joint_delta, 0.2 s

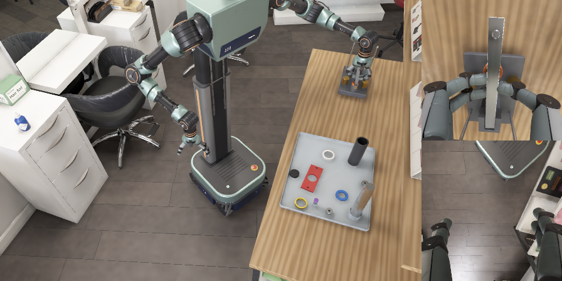R joints -49 31 119 22 -68 -34, 159 -338 817, 0 0 -100, 64 77 0, 126, tips 0 -75 146, 12 74 147, -12 74 147. L joints -1 57 82 -123 83 -156, 415 570 944, 4 1 -100, -86 -51 -4, 10, tips 0 15 129, 12 -13 130, -12 -13 130. Torso joints 850. Base. Camera 1070 -835 2129, -54 36 -77, 61 79 -6

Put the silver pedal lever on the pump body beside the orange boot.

R500500500500501500500t500500500i500500500m500500500 L497506500506497500490t500487491i500513492m500512493 B500500500
